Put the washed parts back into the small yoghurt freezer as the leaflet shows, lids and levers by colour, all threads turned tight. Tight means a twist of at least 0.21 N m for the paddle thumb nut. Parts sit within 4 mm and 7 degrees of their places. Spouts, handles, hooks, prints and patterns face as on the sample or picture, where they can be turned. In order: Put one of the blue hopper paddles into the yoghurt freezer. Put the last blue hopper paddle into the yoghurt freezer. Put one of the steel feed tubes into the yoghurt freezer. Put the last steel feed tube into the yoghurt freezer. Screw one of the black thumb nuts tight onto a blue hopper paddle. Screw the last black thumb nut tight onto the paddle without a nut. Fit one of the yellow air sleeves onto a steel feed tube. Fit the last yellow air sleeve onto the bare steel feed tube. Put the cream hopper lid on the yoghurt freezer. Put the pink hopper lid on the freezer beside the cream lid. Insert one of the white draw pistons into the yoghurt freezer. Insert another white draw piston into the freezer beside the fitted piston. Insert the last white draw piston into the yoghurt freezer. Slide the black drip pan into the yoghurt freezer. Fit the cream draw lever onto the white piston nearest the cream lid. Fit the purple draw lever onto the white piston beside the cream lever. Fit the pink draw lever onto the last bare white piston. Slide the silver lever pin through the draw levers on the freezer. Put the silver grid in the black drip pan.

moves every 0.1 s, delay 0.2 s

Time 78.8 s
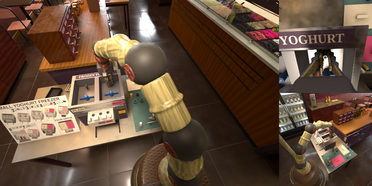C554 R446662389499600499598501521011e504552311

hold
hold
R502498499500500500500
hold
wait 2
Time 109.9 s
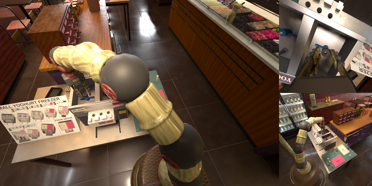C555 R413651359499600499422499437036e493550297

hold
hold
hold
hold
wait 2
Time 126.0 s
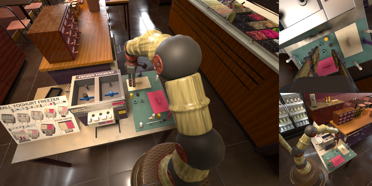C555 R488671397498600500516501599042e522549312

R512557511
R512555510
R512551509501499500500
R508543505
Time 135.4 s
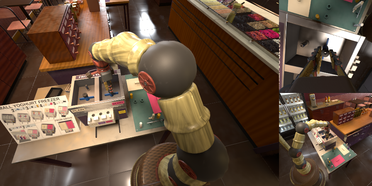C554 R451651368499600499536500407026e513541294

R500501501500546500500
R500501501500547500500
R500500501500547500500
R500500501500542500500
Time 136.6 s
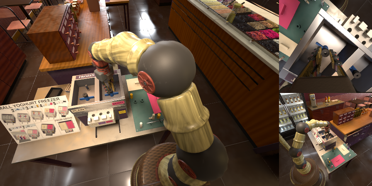C555 R451651367500600498439498421029e513541294

hold
hold
R501499500501486501500
R501500501501463501500
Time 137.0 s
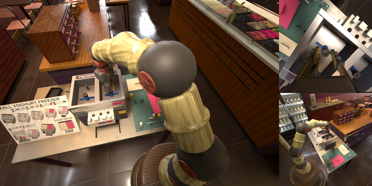C555 R451651367499600498439498421036e513541294

R501499500501446501500
R501498500500441501500
R501498499500440501500
R502498499500440501500
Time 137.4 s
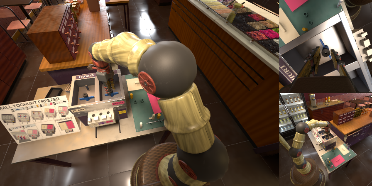C555 R451652368499600499507499400036e514541294

R502498499500440501500
R501498499500440501500
R501498500501440500500
R501498499501440500500
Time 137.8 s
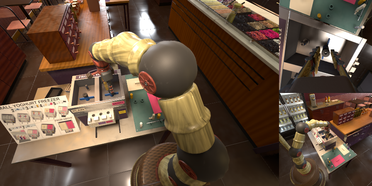C555 R451651368499600499572500430036e514541294

R501498499500440501500
R501498499500441501500
R502498500500441501500
R502498499501440500500
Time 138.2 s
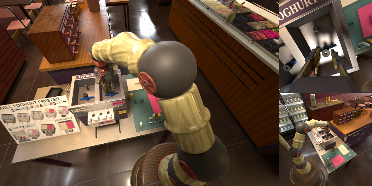C555 R451651368499600499600501506036e514541294

R501498499500440500500
R501498499500440501500
R501498500500440501500
R502498499501440501500
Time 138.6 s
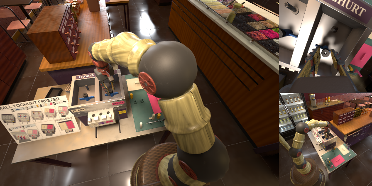C555 R451651368499600499563501578036e514541294

R501498499501440501500
R501498499500440501500
R501498499500440500500
R501498499501440500500
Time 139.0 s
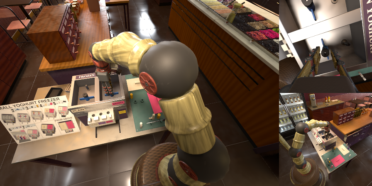C555 R451651368498600499485500599036e514540294

R501498499501440501500
R501498499500440501500
R502498499500440501500
R501498500500440501500
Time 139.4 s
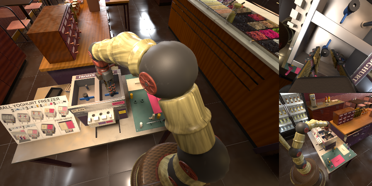C555 R451651368499600499417499555036e514540293

R501498499501441501500
R501498499501441501500
R502498499500455500500
R502498499500477500500
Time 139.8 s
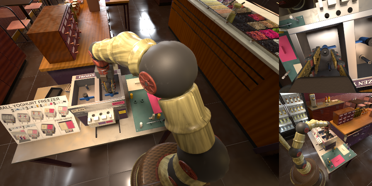C555 R451651368498600499403498476036e514540293

hold
R501498499
R501498499500500500500
hold
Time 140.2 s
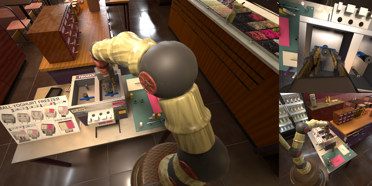C555 R451651368499600499410498457036e514541293

R501499499500500500464
hold
hold
hold
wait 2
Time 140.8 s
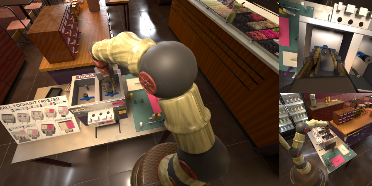C555 R451651368499600499410498457035e514541294

hold
hold
hold
hold
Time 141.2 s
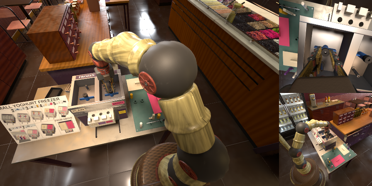C555 R451651368499600499410499457026e514541293

R501498499500505500500
R501498499500525500500
R501498499500546500500
R501498499500558500500
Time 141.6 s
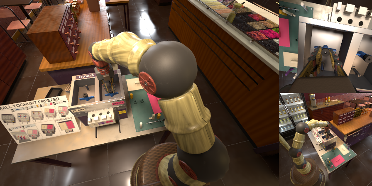C555 R451651368499600499405499468026e514541293

R500498499500560500500
R500498499500560500500
R500497499499561499500
R500497499499561499500
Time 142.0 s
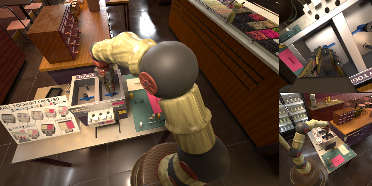C555 R451651368498600500411499546026e514540293

R500497500499560499500
R499497500500560500500
R499497500499561500500
R499497500499561500500
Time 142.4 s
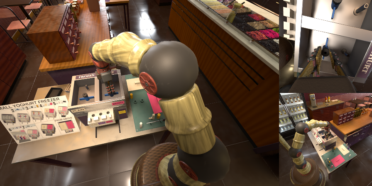C555 R451651368499600500475500597026e514540293

R499497500499560500500
R499497500499560500500
R499497501500561500500
R499497501500561500500
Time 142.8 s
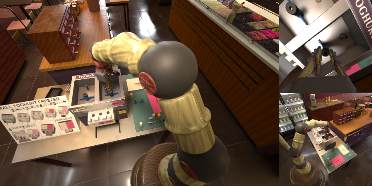C554 R451651368499600500554501584026e513541294

R500497501500561500500
R500497501500560500500
R500497501500560500500
R500497501500561500500
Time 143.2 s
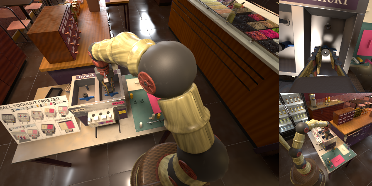C554 R451651368499600499599501516026e513541294

R500497501500561499500
R500497501500560499500
R501497501500560499500
R501497501500561499500
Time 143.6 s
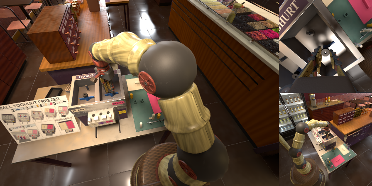C554 R451651368499600498578500438026e513541294

R501497501500561499500
R501497501500560499500
R501497501500560499500
R501497500499561499500
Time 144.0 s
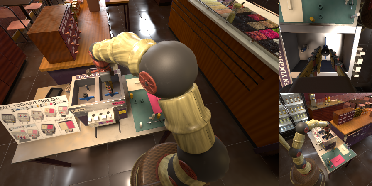C554 R451651368498600499507499400026e514540294

R501497500499556499500
R501496500499535499500
R501496500500514500500
hold
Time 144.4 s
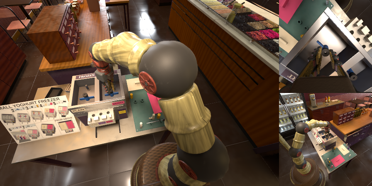C555 R451651368499600499440498420026e514541294

hold
R501496500500500500510
hold
hold
hold
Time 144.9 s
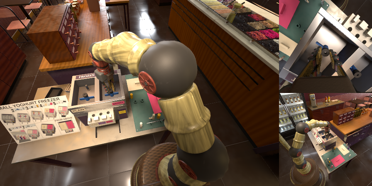C555 R451651368499600499438498422026e513541294

hold
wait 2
R502497499
hold
hold
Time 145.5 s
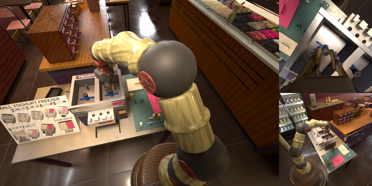C555 R451651368499600499438499422035e514540294

R501499499500494501500
R501499499500474501500
R501498499500454501500
R501498499501443500500
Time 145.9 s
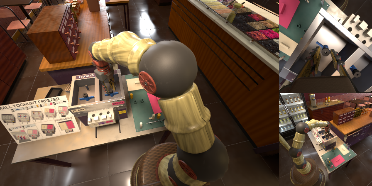C555 R451651368498600499443498418036e514540294

R501498499501440501500
R502498499500440501500
R502498499500440501500
R501499499500440500500
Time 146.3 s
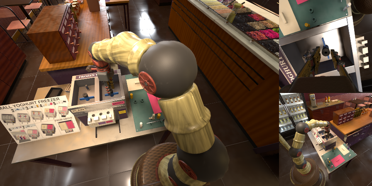C555 R451651368499600499527499404036e514540294

R501499499501440501500
R501498499500440501500
R502498499500440501500
R502498499500440500500
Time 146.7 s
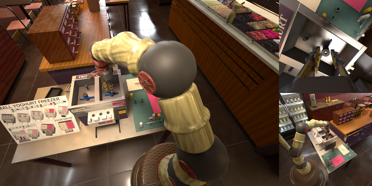C555 R451651368499600499584501446036e514540293

R501499499501440501500
R501498499501440501500
R501498499500440501500
R501498499500440500500
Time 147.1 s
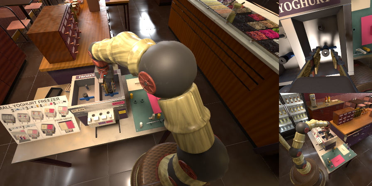C555 R451651367499600499596501527036e514540293

R501499499500440501500
R501499499501440501500
R502498499501440501500
R502498499501440501500
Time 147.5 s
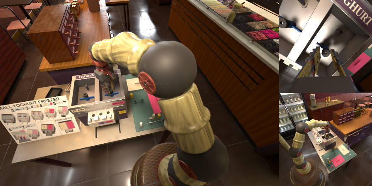C555 R451651367499600499545502589036e514540293

R501498499500440501500
R501499499500440500500
R501498499500440500500
R501498499501440501500
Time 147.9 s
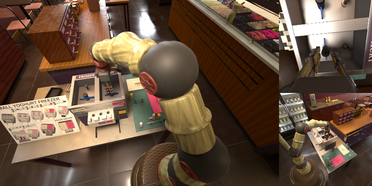C555 R451651367498600499464500593036e514541293

R501498499501440501500
R502498499500440501500
R501499499500440501500
R501499500500441501500
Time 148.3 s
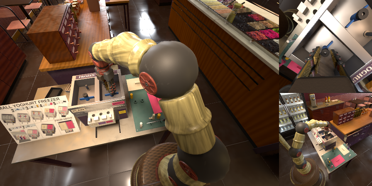C555 R451651367499600500407499536036e514540293

R501499499501446501500
R502498499501465500500
R502498499500486500500
R501498499
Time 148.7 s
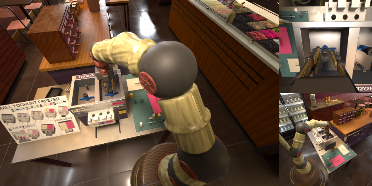C555 R451652367498600499408498461036e514540293

hold
R501498499
hold
hold
